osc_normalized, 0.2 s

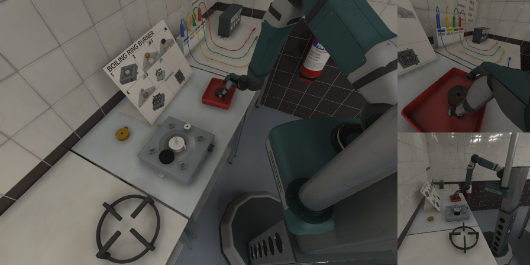R 571 259 37, 14 56 -82, 97 -24 0, 53, tips 15 0 125, 15 93 126, 7 43 74. Base. Camera -168 387 705, 58 0 -81, -4 -100 -3

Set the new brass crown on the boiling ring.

[-0.083, 0.071, 0.190, -0.001, -0.002, 0.046, -0.11, 0.000, 0.000, 0.000, 0.000, 0.000, 0.000, 0.000, 0.000, 0.000, 0.000, 0.000, 0.000]
